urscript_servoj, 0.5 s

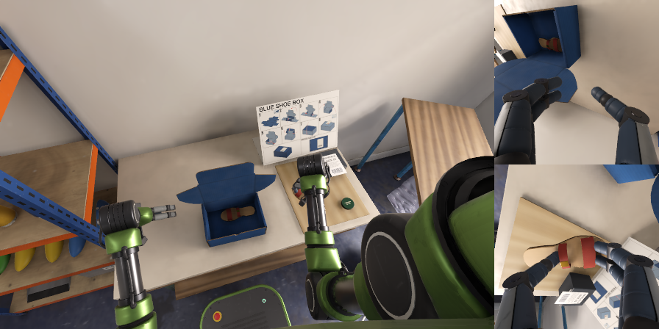R joints 16 -5 108 -26 -112 -55, 430 -353 155, 30 2 -95, 79 56 26, 47, tips 0 -31 144, 12 33 146, -12 34 146. L joints 1 -10 121 -9 -89 -93, 469 169 221, 30 -51 -80, 23 86 -46, 44, tips 0 31 145, 12 -30 146, -12 -30 146. Torso joints 758. Base. Head -16 56. Camera 101 -20 972, 54 -15 -83, -28 -96 0
servoj([0.2786, -0.0786, 1.8845, -0.4549, -1.9536, -0.9610]) # right
rq_move(160) # right
set_thumb([0.000, -0.031, 0.144]) # right
set_index([0.012, 0.033, 0.146]) # right
set_middle([-0.012, 0.034, 0.146]) # right
servoj([0.0092, -0.1769, 2.1199, -0.1547, -1.5457, -1.6254]) # left
rq_move(166) # left
set_thumb([0.000, 0.031, 0.145]) # left
set_index([0.012, -0.030, 0.146]) # left
set_middle([-0.012, -0.030, 0.146]) # left
set_torso([0.758])
set_base([0.000, 0.000, 0.0000])
set_head([-0.2807, 0.9770])

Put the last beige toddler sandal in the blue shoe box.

servoj([-0.2398, -0.1467, 1.9378, -0.5437, -1.9560, -1.0707]) # right
rq_move(190) # right
set_thumb([0.000, -0.019, 0.142]) # right
set_index([0.012, 0.024, 0.144]) # right
set_middle([-0.012, 0.024, 0.145]) # right
servoj([0.0098, -0.1764, 2.1188, -0.1539, -1.5451, -1.6259]) # left
rq_move(165) # left
set_middle([-0.012, -0.030, 0.147]) # left
set_base([0.000, 0.000, -0.0001])
set_head([-0.2790, 0.9776])
